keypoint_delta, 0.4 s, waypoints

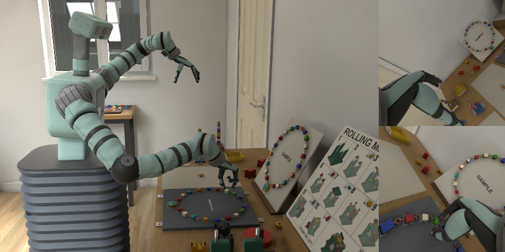R 138 519 1152, 1 100 -1, 95 -1 32, 13, tips 13 21 104, 13 57 105, 5 37 62. L -15 175 1524, 0 100 0, -100 0 -8, 81, tips 13 10 103, 18 -89 104, 3 -90 105. Base. Camera 567, 0 24 97, 100 1 0

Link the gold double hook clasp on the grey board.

R456500598510500491484501513t500499500i500500500m500500500 L500500500
